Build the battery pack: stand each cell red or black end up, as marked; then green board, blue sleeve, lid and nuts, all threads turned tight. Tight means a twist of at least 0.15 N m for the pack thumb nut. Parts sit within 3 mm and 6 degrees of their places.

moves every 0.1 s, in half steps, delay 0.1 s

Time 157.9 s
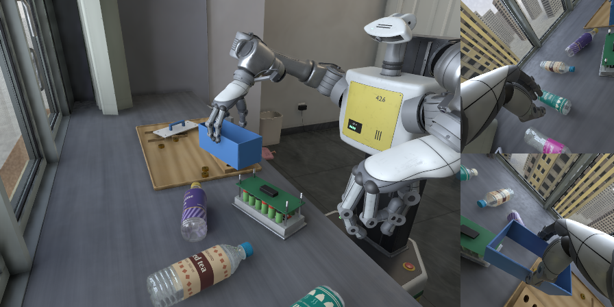C526 R501587451501600500421501439082t511503634i526601636m507601636r489546560e515540558 L552575334500600500600500498023t515469634i526430635m507429636r489457571e649552372

R564484415498496502500t500521500
R564482415t500521500
R564482415500496500500t500521500
R561490418t500521500
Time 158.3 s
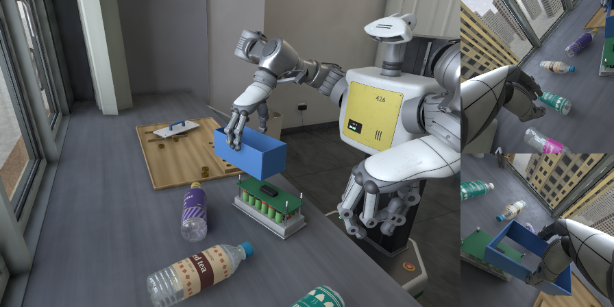C526 R514584432500600500422500437082t511503634i526601636m507601636r489546560e520537538 L552575334500600500600500498023t515469634i526430635m507429636r489457571e649552372

R555498429498496502500t500521500e535500423
R538512450t500521500e525506446
R518524479t500521500
R505524497t500521500
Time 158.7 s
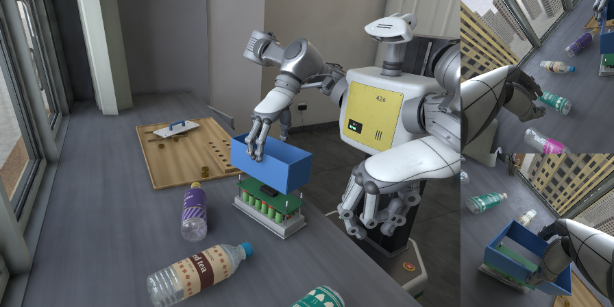C526 R526584416500600500424500435082t511503634i526601636m507601636r489546560e527537523 L552575334500600500600500498023t515469634i526430635m507429636r489457571e649552372

R499512504t500521500
Rt500521500
Rt500521500i499489501
Rt500521500
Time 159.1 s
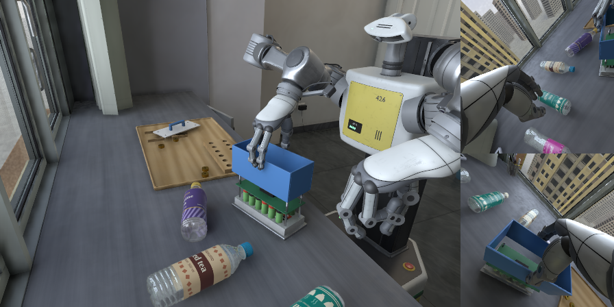C526 R526588416500600499424500435082t511503634i526601636m507601636r489546560e527539522 L552575334500600500600500498023t515469634i526430635m507429636r489457571e649552372

Rt500521500
Rt500521500
R501498504t500521500
R501498506t500521500
Rt500521499
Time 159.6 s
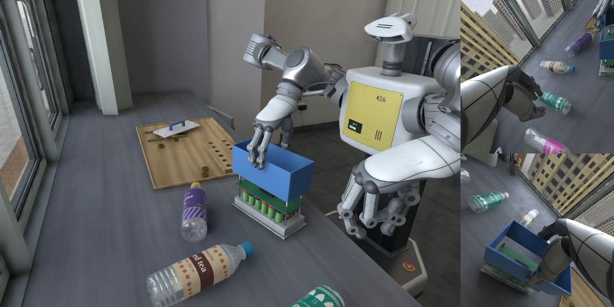C526 R526588416500600499424499435082t511503634i526601636m507601636r489546560e527539522 L552575334500600500600500498023t515469634i526430635m507429636r489457571e649552372

Rt500521499
Rt500521500
Rt500521500
R502502502t500521500
R502508502t500521500
R501518504t500521500
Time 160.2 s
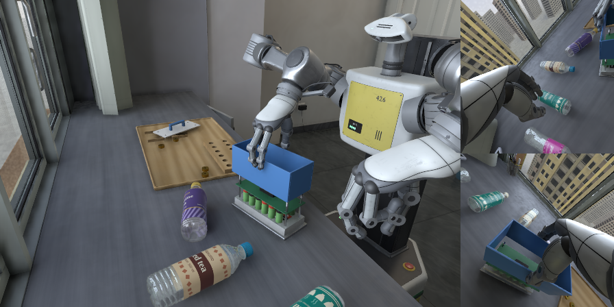C526 R526588416500600499424499435082t511503634i526601636m507601636r489546560e526539522 L552575334500600500600500498023t515469634i526430635m507429636r489457571e649552372

R501524504t500521500
R502532502t500521500
R502534502t500521500
R502526502t500521500
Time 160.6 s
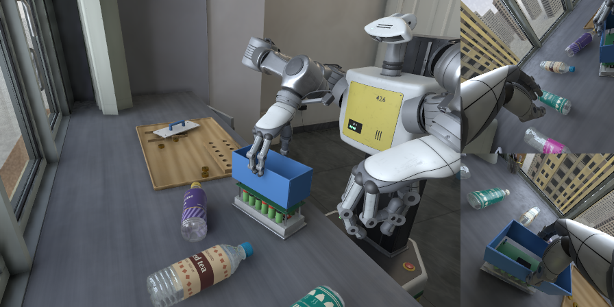C526 R526594416500600499424499435082t511503634i526601636m507601636r489546560e525542522 L552575334500600500600500498023t515469634i526430635m507429636r489457571e649552372

R502512502t500521500
R501506504t500521500
R501504504t499521500
Rt499521499
